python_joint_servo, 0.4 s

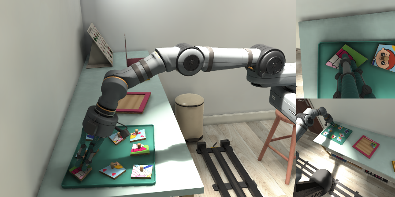R joints 3 -13 75 37 -17 49 -37, 856 97 38, 44 4 -90, 55 -80 24, 13. Torso joints 716. Base. Camera 692 965 614, -7 -92 -38, -99 9 -5
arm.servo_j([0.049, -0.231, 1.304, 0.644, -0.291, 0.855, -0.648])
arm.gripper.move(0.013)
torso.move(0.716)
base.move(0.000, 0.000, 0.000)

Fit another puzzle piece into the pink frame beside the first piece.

arm.servo_j([0.032, -0.209, 1.231, 0.630, -0.313, 0.959, -0.693])
arm.gripper.move(0.000)
